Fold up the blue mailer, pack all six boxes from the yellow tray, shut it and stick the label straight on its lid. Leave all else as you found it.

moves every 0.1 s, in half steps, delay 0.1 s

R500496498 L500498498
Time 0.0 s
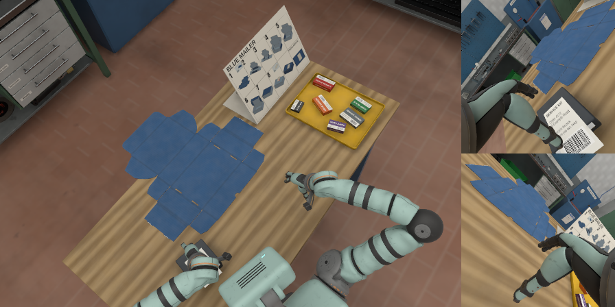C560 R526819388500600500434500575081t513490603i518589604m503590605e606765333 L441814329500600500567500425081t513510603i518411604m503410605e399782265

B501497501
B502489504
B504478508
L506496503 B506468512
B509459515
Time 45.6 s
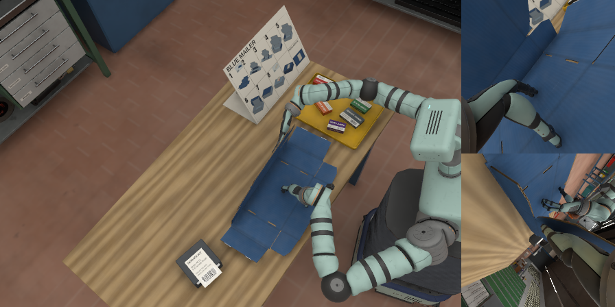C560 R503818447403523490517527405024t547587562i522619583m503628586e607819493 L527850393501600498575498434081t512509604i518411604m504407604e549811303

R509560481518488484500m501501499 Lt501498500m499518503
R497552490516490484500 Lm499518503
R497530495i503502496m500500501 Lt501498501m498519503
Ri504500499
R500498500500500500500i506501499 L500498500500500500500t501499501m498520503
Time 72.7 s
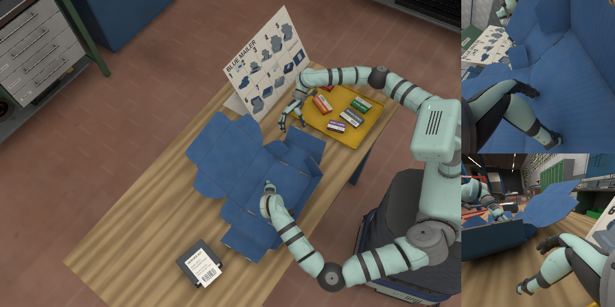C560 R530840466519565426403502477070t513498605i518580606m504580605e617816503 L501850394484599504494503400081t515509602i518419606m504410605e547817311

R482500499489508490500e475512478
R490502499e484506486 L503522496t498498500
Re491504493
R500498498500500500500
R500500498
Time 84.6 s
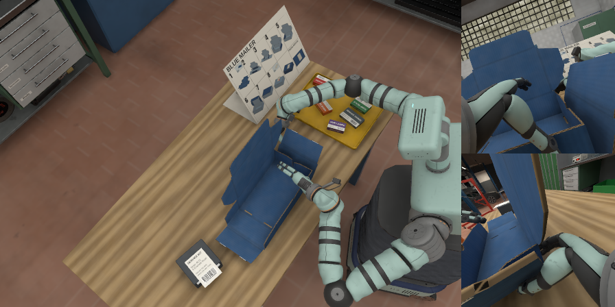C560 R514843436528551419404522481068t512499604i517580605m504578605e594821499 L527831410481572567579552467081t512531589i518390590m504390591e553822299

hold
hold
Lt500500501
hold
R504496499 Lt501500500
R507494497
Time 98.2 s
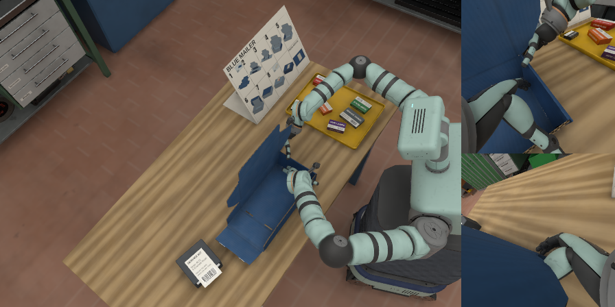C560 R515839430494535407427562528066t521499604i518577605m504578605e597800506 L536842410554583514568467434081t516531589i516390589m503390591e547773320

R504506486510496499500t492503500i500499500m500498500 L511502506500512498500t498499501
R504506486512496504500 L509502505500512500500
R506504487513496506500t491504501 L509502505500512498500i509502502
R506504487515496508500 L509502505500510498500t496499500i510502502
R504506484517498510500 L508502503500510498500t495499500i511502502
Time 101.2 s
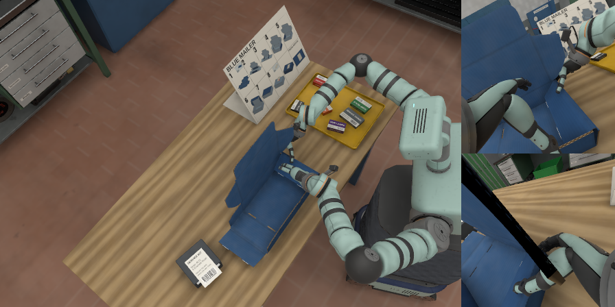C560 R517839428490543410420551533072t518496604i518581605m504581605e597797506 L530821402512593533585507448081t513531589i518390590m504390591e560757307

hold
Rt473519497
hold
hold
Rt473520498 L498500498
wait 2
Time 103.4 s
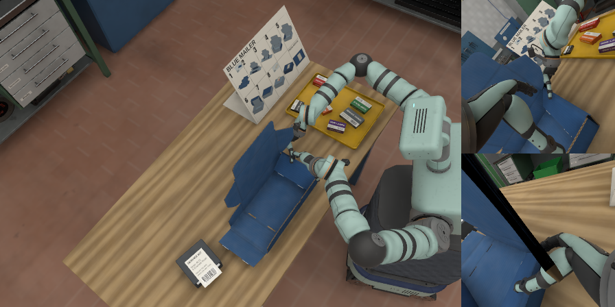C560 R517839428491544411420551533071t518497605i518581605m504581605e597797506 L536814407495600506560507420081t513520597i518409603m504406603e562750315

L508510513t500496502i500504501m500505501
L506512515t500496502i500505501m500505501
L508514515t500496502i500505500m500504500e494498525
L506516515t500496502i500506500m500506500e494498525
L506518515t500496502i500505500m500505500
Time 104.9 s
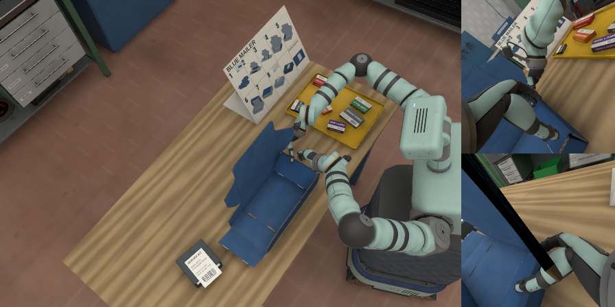C560 R517839428491544411420550533071t518497605i518581605m504581605e597797505 L540826416495600506560507420057t513501605i517432605m504429605e557752328

L498508498t500496500i500505500m500505500
L498506498t500496500i500505500m500505500
L500504498t500496500i500505500m500505500
L500504498t500496500i500505500m500505500
Lt500496500i500505500m500505500
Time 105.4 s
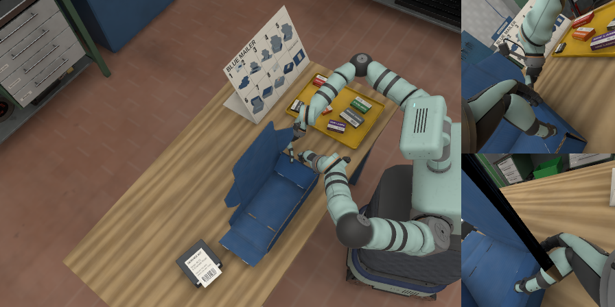C560 R517839428491544411420550533071t518497605i518581605m504581605e597797505 L540828416495600506560508420044t513495605i517440605m504437605e556753328

Lt500495500i500505500m500505500
Lt500495500i500505500m500505500
Lt500495500i500505500m500505500
Lt500494500i500505500m500505500
Lt500494500i500505500m500505500
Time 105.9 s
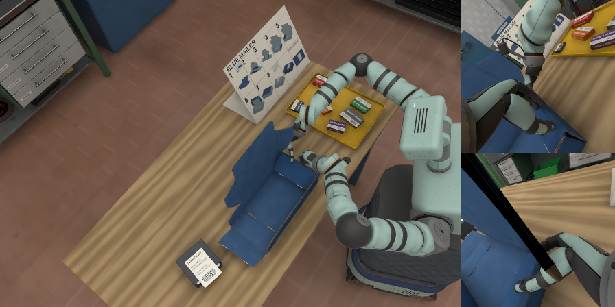C560 R517839428491544411420550533071t518498605i518581605m504581605e597797505 L540829416495600506560508420030t513489605i517448605m504445605e556753328

Lt500494500i500505500m500505500
Lt500493500i500506500m500505500
Lt500493500i500506500m500505500
Lt500493500m499505500
Lt500493500i500503499m499505500
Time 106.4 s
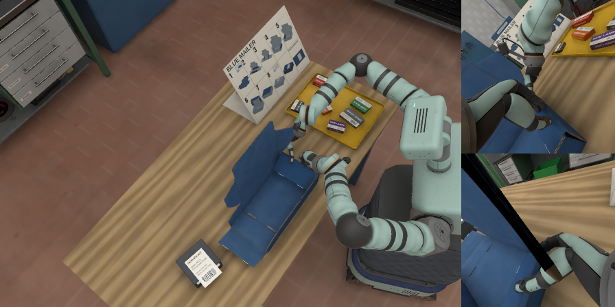C560 R517839428491544411420550533071t518498605i518581605m504581605e597797505 L540828416495600506560508420013t513480605i517455606m504452605e556753328

Lt500493500m500505500
Lt500493500
L498498498500510500500t500501500i500488501m500490500
L499498494498528502500t500509500i500483501m500486500
L498498488497544504500t500515500i500480500m500483500
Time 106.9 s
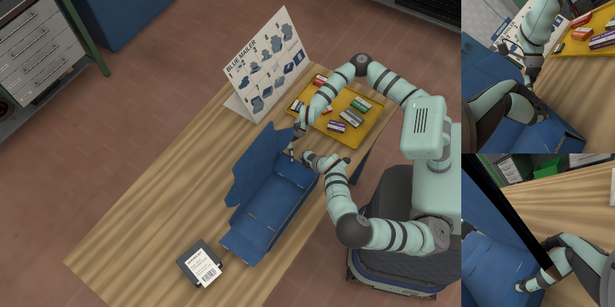C560 R517839428490544411420550533070t518498605i518581605m504581605e597797505 L540828416495600506557507418002t513471605i517456605m504456605e556754327

L498496486497554504500t500518500i500480500m500483500
L498494486497562506500t500519499i500481499m500481500
L496496485497566506500t500516500i500484500m500481500
L496498485495566505500
L496496485495564505500t500505500
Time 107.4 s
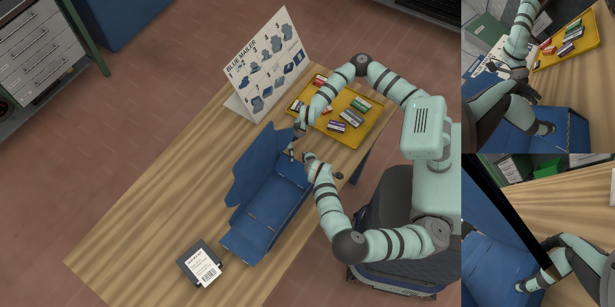C560 R517839428490544411420550533070t518498605i518581605m504581605e597797505 L540828413493600506508506401055t513495605i517426605m503428606e552762318

L498496486497558504500
L500498488497550504500
Rt474519496 L499498492497538504500
L499498494498526502500
L501514496500514500500e495510507
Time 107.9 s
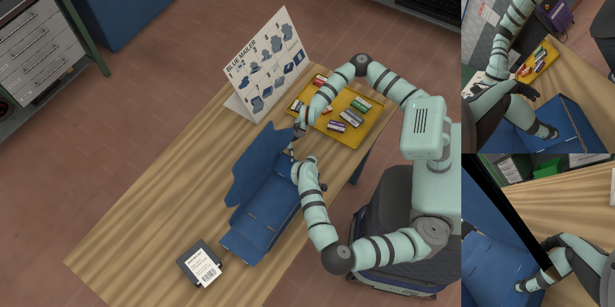C560 R517839428490544411420550533070t517498604i518581605m504581605e597797505 L539827409491599506459502409065t513500605i517422606m503421605e547776316

L502540500500504500500e493518509
Rt474518497 L500554502e491526509
L498552498e491528507
L499544496
L497536495
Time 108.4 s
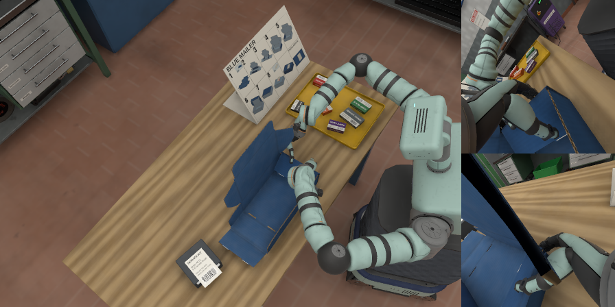C560 R517839427491544411420550533070t517498604i518581605m504581605e597797505 L539837409492599506453502412066t513500605i517422606m503421605e545781317

L499524496
hold
hold
Rt474518498 Lt500495500i500503500m500502500
Lt500487501i500508501m500505500
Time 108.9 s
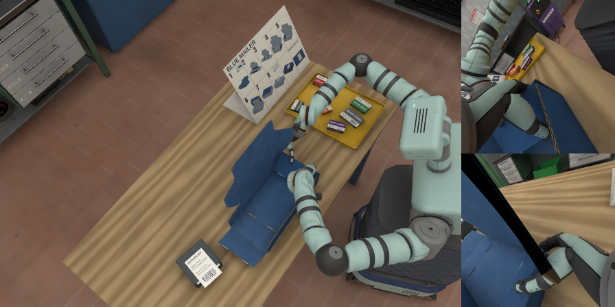C560 R517839427490544411420550533070t517498604i518581605m504581605e597797505 L539843409492599507453502412066t513500605i517421606m503421605e544784317

L498502500t501478499i500514500m500508499
Lt501487500i500508501m500504500
L500504500t501489498i500510499m500507499
Rt473517497 L499504504t500489497i500516497m500514498
L501502506t500489497i500516497
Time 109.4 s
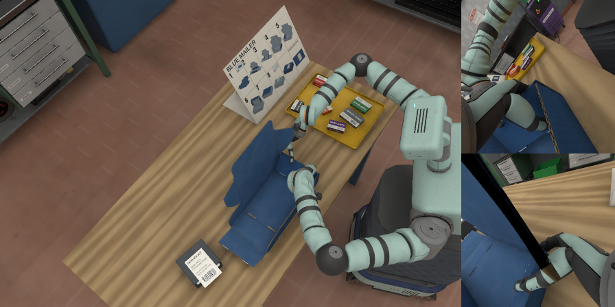C560 R517839427490544411420550534070t518498605i518581605m504581605e597797505 L539843409492599507453502412040t513482605i517431606m503428605e544784317

L503500507t500488497i500517497m500514498
Rt472517496 L501498504t501488497i499516497m500513498
L501498504t501489497i499515497m500511499
Rt472516496 L501498504t501489497i500515496m500511498
L501498504t500490497i500515496m500511498
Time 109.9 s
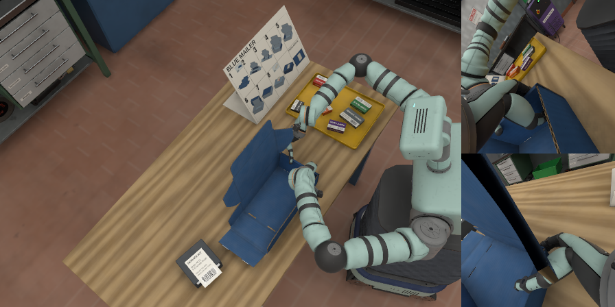C560 R517839427490545411421550534068t518500605i518581605m504581605e596796505 L540843411492599507453502412015t514469601i517443604m503441604e544784319

Rt472514496 L501498506t500489496i500515495m501511497
L503498507t501487495i499515495m501511497
L503498507t501483494i499515495
Rt472513496 L503498507
L501498506t502481492
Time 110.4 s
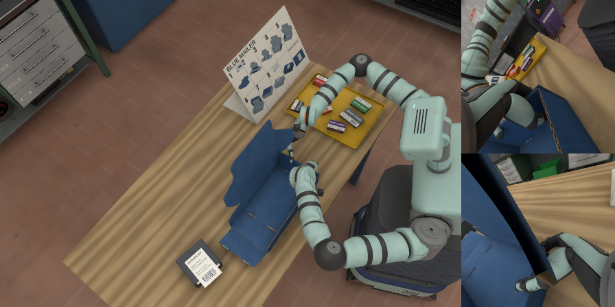C560 R517839427490545411421550534069t518499604i518581605m504581605e596796505 L541843413492599506453502412012t513472603i517448604m504446604e544784321

Lt502480492
Rt473512497 L498498502
L498500500
L498500500500500500500
hold
Rt473512497
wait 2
R501504504 Lt501482493m500509497
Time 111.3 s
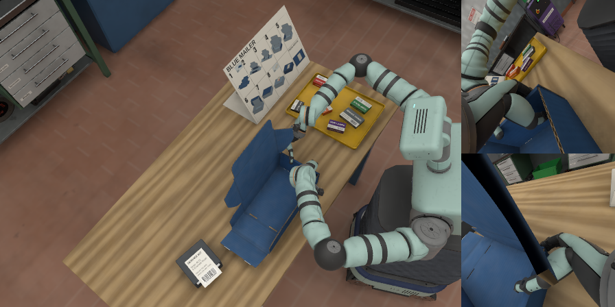C560 R517839427490545411421550534071t517498605i518581605m504581605e596796505 L541843413492599506453502412012t514471603i517448604m504445604e543784321

R501492506
R501480506t474512496
R506474511t477510496
R518470529t483506496
R531468549t488501497m500497500 Lt501486495m500510496
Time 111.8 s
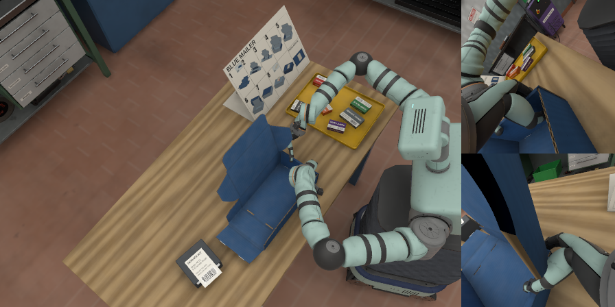C560 R517836428489545412420549535063t503506604i518581605m504583605e597794506 L541843413492599506453502412009t513468602i517448604m504445605e543784321

R544472559t491498498 Lt502487495i500514494m500512495
R546476561t492496498m500495501 Lt504487495i500513495m500513495
R527486536t507493501m500499500 Lt505483493m500512496
R508496511t516493502
Rt516494502m500501500
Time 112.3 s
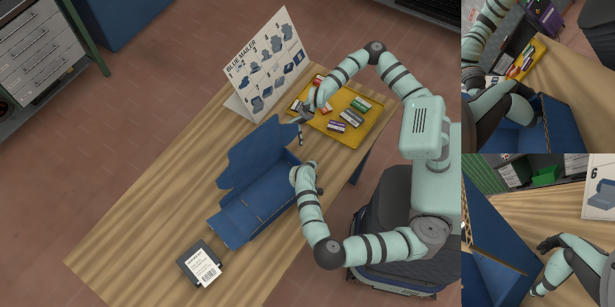C560 R525829441489546412419548535063t494505602i518581605m504580605e610790514 L541843413492599506453502412005t511468602i518453603m504447604e544784321

Rt511497501 L500498498
Rt506498500 Lt505481492m500512495
hold
hold
R502500498
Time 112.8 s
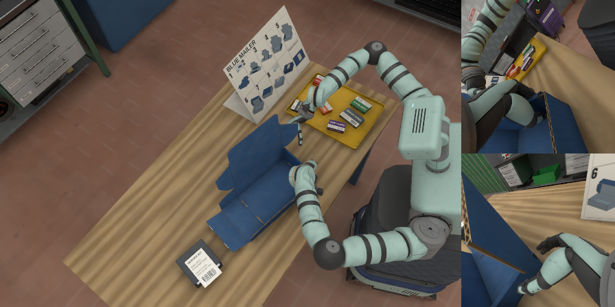C560 R525829442490546412419548534070t512498604i518581605m504581605e611791514 L540843413492599506453502412005t511468603i518453603m504448605e544784321

hold
hold
hold
R527498508t500506500i500494500m500495500 Lt506481492
R552496516
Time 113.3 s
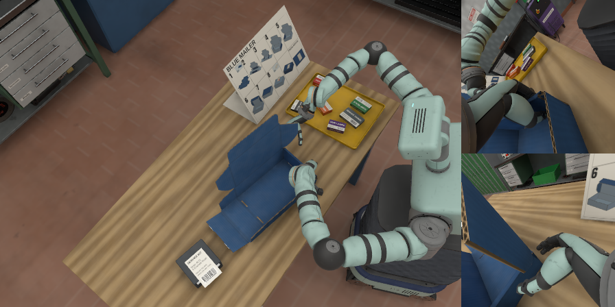C560 R526830442490546412419548534070t513498604i518580605m504581605e611791514 L540843413492599506453502412005t511468603i518453603m504448605e544784321

R557494514t500506500i500495500m500495500
R549496507t500506500i500495500m500495500
R533496497505498505500t500506500i500494500m500495500
R520496487511496510500t500505500m500495500
R515496482518492517500t500505500i500495500m500495500
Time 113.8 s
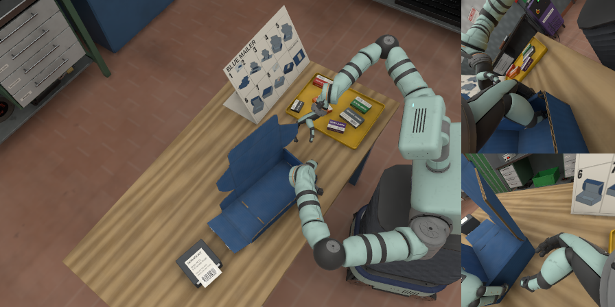C560 R538829445489548413418546535053t513507604i517572605m504573605e621788518 L541843413492599506453502412005t512468603i518453603m504448605e544784321

R515494482525490526500t500505500i500495500m500495500 Lt507481492m500513494
R515492482531488535500t500505500i500495500m500495500
R515494482539484540500t500504500i500495500m500495500
R513494482542482544500t500504500i500495500m500495500
R513494482544480547500t500504500i500495500m500495500e492512499
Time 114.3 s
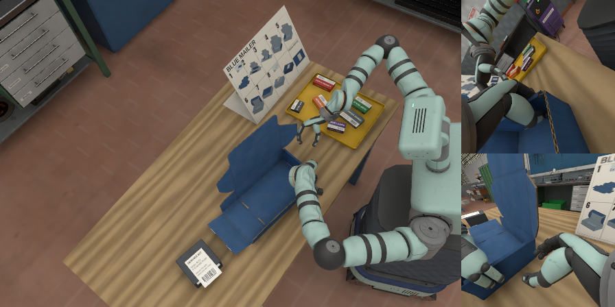C560 R541829441482565426406512533039t513513604i517564605m504565605e622788519 L541843413492599506453502412005t512468603i518453603m504448605e544784321

R513494482546480547500t500504500i500495500m500495500e490514499
R512494484546478547500t500504500i500495500m500495500e492518499
R510496485544478543500t500504500i500495500m500495500e492516499
R508496487541478538500t500504500i500495500m500495500
R506498489536478529500t500504500i500495500m500495500
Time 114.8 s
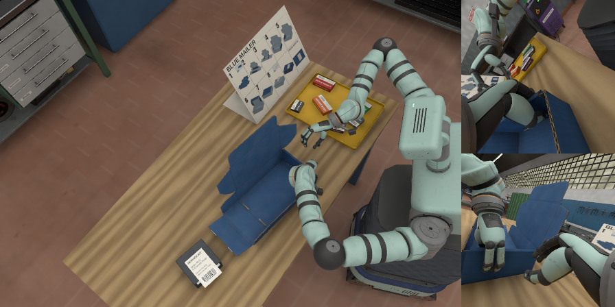C560 R544828437460580455410457504025t513519604i517556605m504557605e621792519 L541843413492599506453502412005t512469603i518453603m504448605e544784321

R503496490531478521500t500504500i500495500m500495500
R495494489529478512500t500504500i500495500m500495500
R486492486530478502500t500504500i500495500m500495500
R475492480536476491500t500504500i500495500m500495500
R465490475541474482500t500504500i500495500m500494500
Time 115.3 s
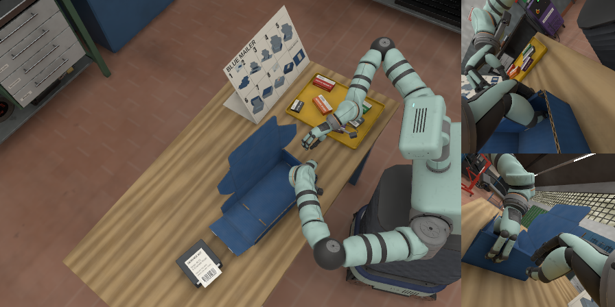C560 R541828435457586472419450470012t513525604i517549605m504550606e618790517 L541843413492599506453502412005t512469603i518453603m504449605e544784321

R462488470542476478500t500505500i500494500m500494500
R464488471537480479500t499505500m500495500
R471490476529484484500t499505500e451442444
R479492481520490489500t500505500e462462454
R488498488511496494500t500505500
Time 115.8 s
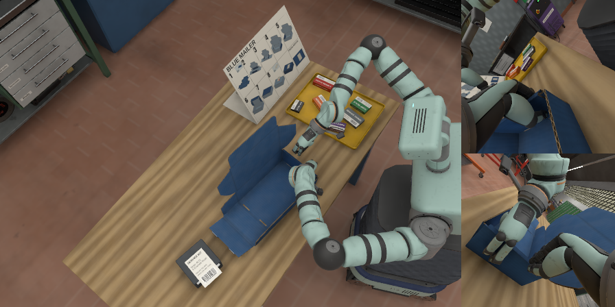C560 R533827429476597494421477443000t513531605i517543606m504543606e603772504 L540843413492599506453502412005t513468603i518453603m504449605e544784321

R495504493t500503500i500499500
R499506496t501511496i499492497m500496498
R499510496t503522489i498484492m500492495
R499512496t504527485i498481490m500491494
R500512498t503520491i498485493m501494497 Lt507480492i499510497m500513493
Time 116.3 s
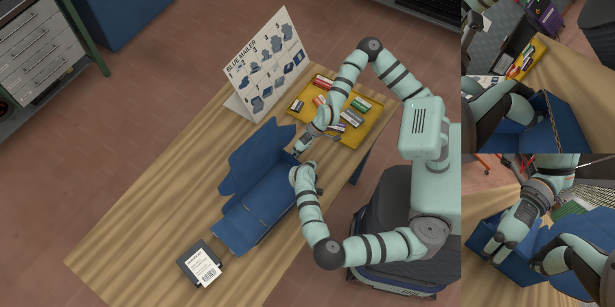C560 R530829427479598498422482441000t512537603i518541605m503540604e599771500 L540843413492599506453502412005t513469603i518453603m504449605e543784321

R502508498t503509496i499493497m501498499
Rt502499500i500499500m501500501
Rt500496500i500501500m499501500
Rt500498500
Rt500500499
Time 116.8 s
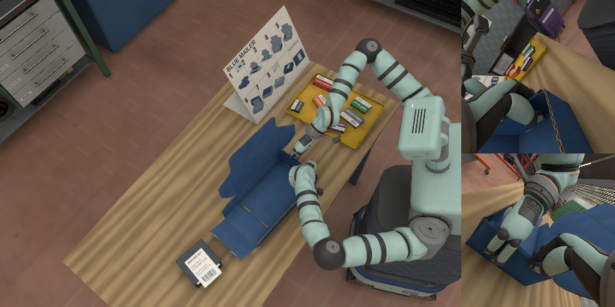C560 R530831427479598498421482441000t512536603i519541605m503541605e598772500 L540843413492599506453502412005t513469603i518453604m503449604e543784321

R502492500
R500486498
R499486496m501500500
R495492493t500501500
R495496493
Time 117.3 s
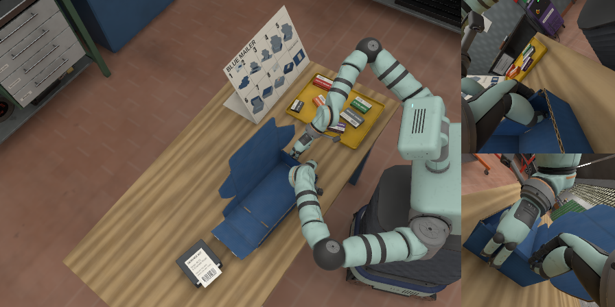C560 R530829427479598498421482441000t512536602i519542605m503541604e599771500 L540843413492599506453502412005t513469603i518453604m503449604e543784321

Ri499498500m500499500
hold
hold
R499500496500484500500
R495502493500470500500
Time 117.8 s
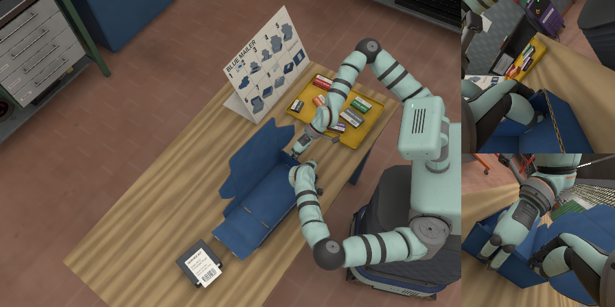C560 R529829426479598498423482439000t512536603i519542605m503541605e598771499 L540843413492599506453502412005t513469603i518453604m503449604e543784321

R495502495500480500500
R498504498
R502506498
R504506499
hold
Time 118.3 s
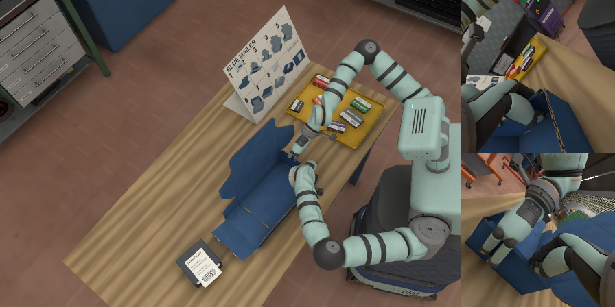C560 R528830425479598495430482430000t512536603i519542605m503540604e597772499 L540843413492599506453502412005t513469603i518453604m503449604e543784321

R502504500
hold
R502504500500500500500
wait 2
R502508500 L502502500
R502514500m500501501
R502516500t501504499i499494498m500498501 L502504500
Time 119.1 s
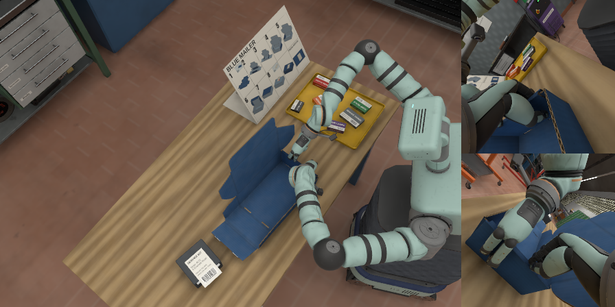C560 R528831425479598495431481430000t512536603i519542605m503540604e597773499 L541843413492599506453502412005t513469603i518453604m503449604e543784321

R502520500m500498501 L502506500
R502522500t501505499i499494498
R502524500t502506499i499494498 L500508500
Rt502507498m500499500
Rt502509498i498493497
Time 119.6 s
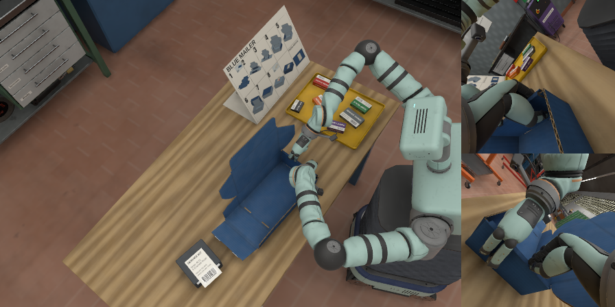C560 R528831425478597495431481430000t511535603i519540605m503538604e597773499 L541843413491599506453502412005t513469604i518453604m503449604e543785321

Rt502509497m501498499
Rt503510496i498492496m501497499
hold
Rt503511496i498490495m500496499
Rt503513495i498489495 Lt507480491i499509496
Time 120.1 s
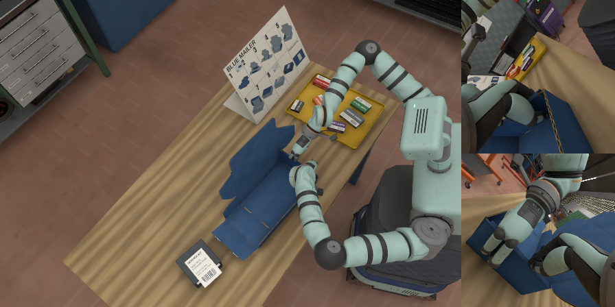C560 R528831425478597495431481430000t511537603i518540605m504539604e597773499 L541843413491599507453502412005t513469604i518454604m503450604e543785321

L500504498t503490496i500504498m501506497
R498524502t504515494i500488494m501495498 L500502498t500501500i501500500m500501500
Rt504516494i500487494 L500500500i500499500m500499500
R500526500t504517493i499486493 Lt501501500i500498500m500498500
R500528498 Lt501501500i500498500m500497500
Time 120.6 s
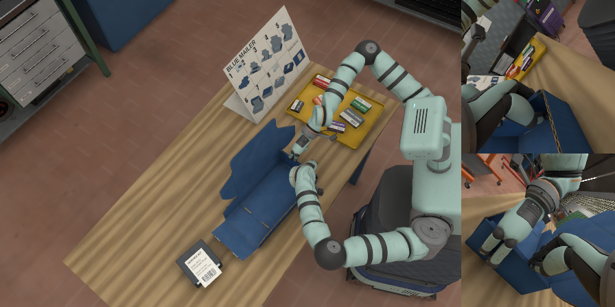C560 R528831425478597495431481430000t512537603i518541605m504538604e597773499 L541843413492599506453502412007t512471604i518453604m503449604e543785321

Rt503511495i499489495m500497498 Lt501503500i500496500m500496500
Rt503506498i500493497m500499500 Lt501511500i500489501m500491501
R498530500t503504499i501494498 L498498500t501514500i500487501m500489501
Rt503505498i501493497 Lt500510500i500489501m501493501
Rt502506498
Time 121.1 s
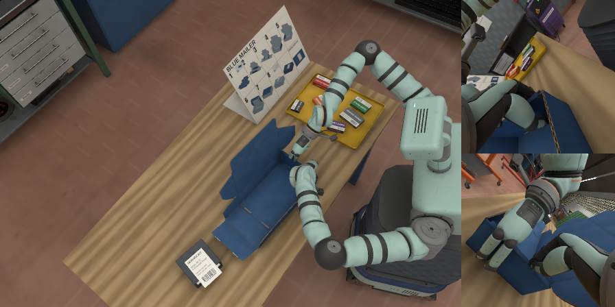C560 R528831425478597495431481431000t511537603i518540605m504538604e597774499 L541844413491599506453502412027t513481604i518443605m503440605e543785321

Rt502507498i499492497
Rt502509497i499491496m500498499
Rt502510497
Rt502507498i498493497m500499500 L498498498
hold
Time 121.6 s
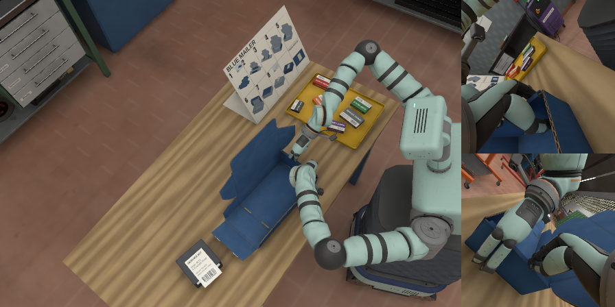C560 R528831425478597495431480431000t512537603i519540605m504538604e597773499 L541843413491599506453502412036t513486604i518437605m504437605e543785321

L498498498
Rt503508497i499492496m500498499 L496498497
hold
Rt502504499i499494498m500499500
hold
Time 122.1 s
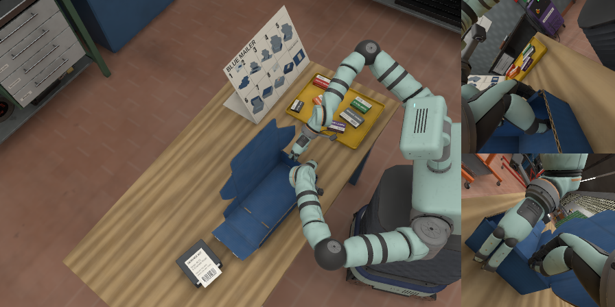C560 R528831425478597495431480431000t512537603i519540605m504538604e597773499 L541843413491599506453502412036t513486604i518437605m504437605e543785321

R500528498t502506498i498493497
R498522498t502507498i498492497
R498514498t502508497m500498499
R500504500t503509496i498491496e496498497
R500492500t503510496i499490496e503490496
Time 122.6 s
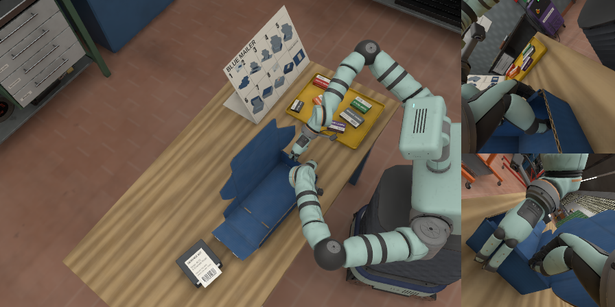C560 R528831425479598495431481430000t511537603i518540605m504538604e597773499 L541843413492599506453502412036t513486604i518437605m504437605e543785321

R504472503t503511495i499489495 L502498498
R509458505t502505499i498497499m500501500
R510468501t502505498i498498499m500501499
Rt504510496i500495497m501498498
Rt504511496i499492497
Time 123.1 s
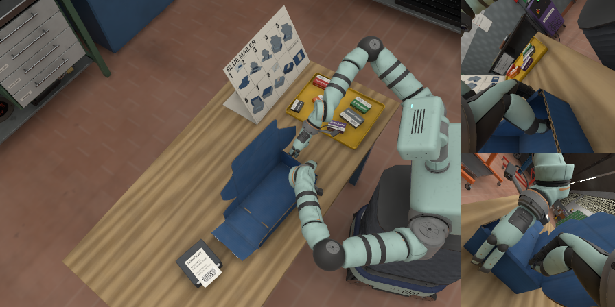C560 R529825426479598495431482430000t511538603i518540605m503540605e599769500 L540843413491599506453502412036t513486604i518437605m504437605e543784320

Rt504514494i499490495m501495497
R502500500i499489495
Rt504511495i500491496m500495497 Li500501500
R508496503t503504498i502498500m499501500 Lt500495500i500505500m500505500
R517492510t501480503i503519504m499522504
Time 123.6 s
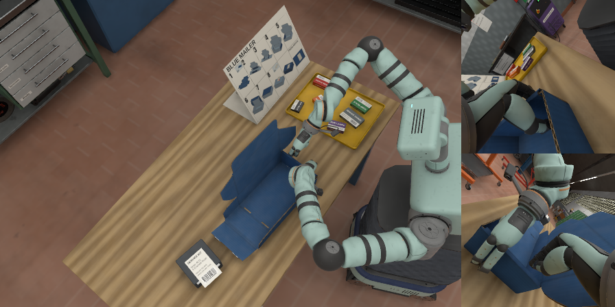C560 R529825426479598495431482430000t510540602i516538604m504542605e600769500 L540843413492599506453502412036t513486604i518437605m504437605e543784321

R524488516t500456502i503543503m497542503 Li500505500m500505500
R528484516t500451500i503546500m499543500 Lt500497500i500505500m500505500
R528484518t502465497i501534496m501528497 Lt500497500i500505500m500505500
R529486520m502513497 Li500505500m500505500
R531486521i499506498m502504498 Lt500497500i500505500m500505500
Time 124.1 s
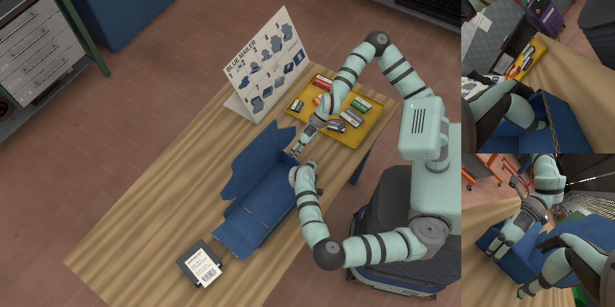C560 R535821431479598495431481431081t510492604i519587605m502588607e606768504 L540843413492599506453502412022t513480604i518446605m504445605e543784321

R531484521 Lt500497500i500505500m500505500
R531484521 Lt500497501i500505500m499500500
R529486522t501501500i499500500m500500499 Lt500496501i500506500m500499500
R529488526 L503498508500496500500t500496500i500506500
R526490530 L507498523500490500500t500494500i500506500e499490524
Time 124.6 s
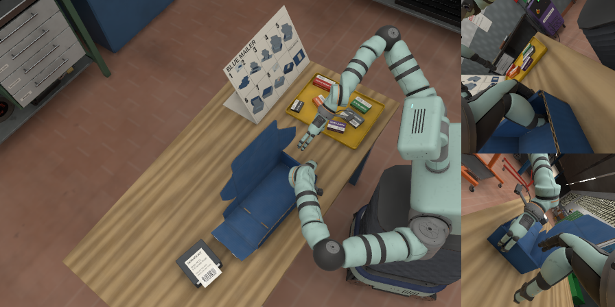C560 R543817437479598495431481430081t512489603i518590604m503590605e616768510 L540843413492599506454502411012t513475605i518453606m503448605e543784321

R523490538 L509498534500486500500t500497499i500503499m500501499e499484534
R520488545498498498500 L510498540500484500500t501487496i499507496m500504498
R517490551 L510500544500482500500t502478491i499513493m500507497
R512492556498500500500 L510498546502480502500t503473488i498517491m500508497
R510490560 L509496548502478502500t503475489
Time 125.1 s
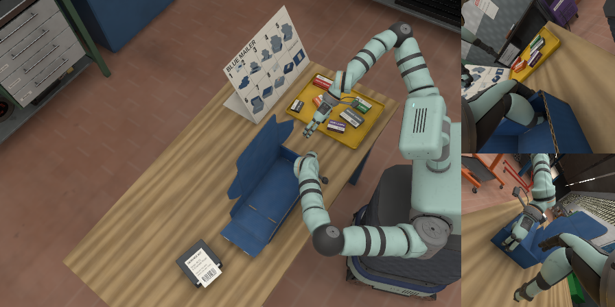C560 R549815450479598494431481430081t513490603i518590604m503590605e628770515 L542844424491600505467502406005t513471604i521457605m504451604e543780330

R508488560498500498500 L509496550500478500500m500507497
R506490559 L507496550500478500500t504476489e514468559
R506492559 L507498548502478500500t505476489e517468561
R504490555498500500500 L506496541502478502500e518474555
R505490551 L505496537500480502500e517480551
